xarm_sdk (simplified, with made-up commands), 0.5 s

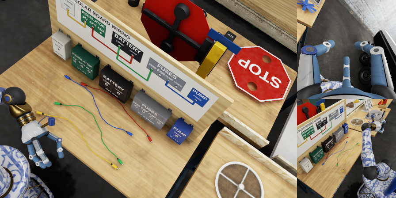R 256 -194 503, -16 -93 -33, -97 9 23, 53, tips 0 -42 147, 27 16 147, -27 16 147. Base. Camera 150 -480 1523, 47 19 -86, 68 -71 21
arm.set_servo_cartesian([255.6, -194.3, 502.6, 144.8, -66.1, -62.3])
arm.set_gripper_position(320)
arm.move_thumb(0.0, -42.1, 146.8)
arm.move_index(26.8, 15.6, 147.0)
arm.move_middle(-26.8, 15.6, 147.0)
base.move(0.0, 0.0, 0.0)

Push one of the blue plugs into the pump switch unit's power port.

arm.set_gripper_position(100)
arm.move_thumb(0.0, -19.6, 142.9)
arm.move_index(6.9, 3.4, 140.0)
arm.move_middle(-6.9, 3.4, 140.0)
